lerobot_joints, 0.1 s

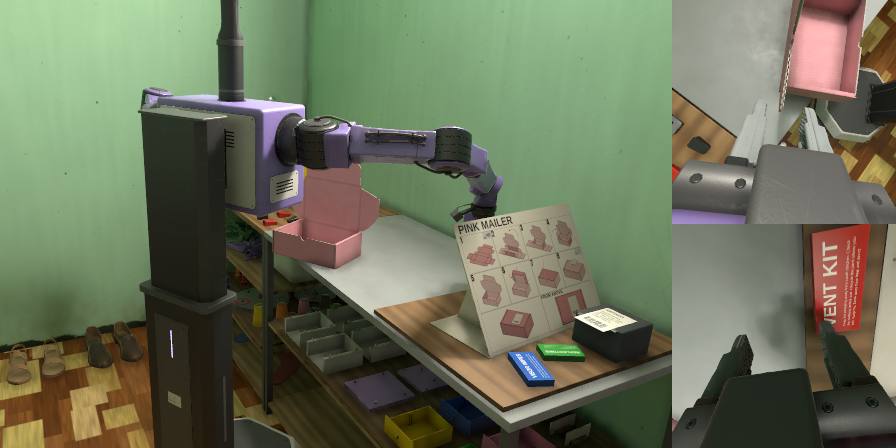R joints 101 71 54 81 -61 -74 51, 505 -505 95, 4 1 -100, -40 -92 -3, 72. L joints 99 60 73 98 -35 -73 -44, 519 192 227, 0 -57 -82, -100 0 0, 36. Torso joints 778. Base. Camera -1010 -976 649, 81 51 -30, 54 -84 4
{"right_j1.pos": 100.8, "right_j2.pos": 71.0, "right_j3.pos": 54.3, "right_j4.pos": 80.5, "right_j5.pos": -60.8, "right_j6.pos": -74.3, "right_j7.pos": 51.0, "right_grip.pos": 76, "left_j1.pos": 99.3, "left_j2.pos": 60.5, "left_j3.pos": 72.9, "left_j4.pos": 98.0, "left_j5.pos": -34.8, "left_j6.pos": -72.9, "left_j7.pos": -43.7, "left_grip.pos": 38, "t1.pos": 777.9, "forward.pos": 0.0, "left.pos": 0.0, "turn_left.pos": 0.0}

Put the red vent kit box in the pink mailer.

{"right_j1.pos": 97.9, "right_j2.pos": 68.3, "right_j3.pos": 54.6, "right_j4.pos": 68.3, "right_j5.pos": -54.3, "right_j6.pos": -76.5, "right_j7.pos": 43.2, "right_grip.pos": 76, "left_j1.pos": 99.3, "left_j2.pos": 60.6, "left_j3.pos": 72.8, "left_j4.pos": 98.1, "left_j5.pos": -35.0, "left_j6.pos": -72.8, "left_j7.pos": -43.6, "left_grip.pos": 38, "t1.pos": 777.6, "forward.pos": 0.0, "left.pos": 0.0, "turn_left.pos": 0.0}
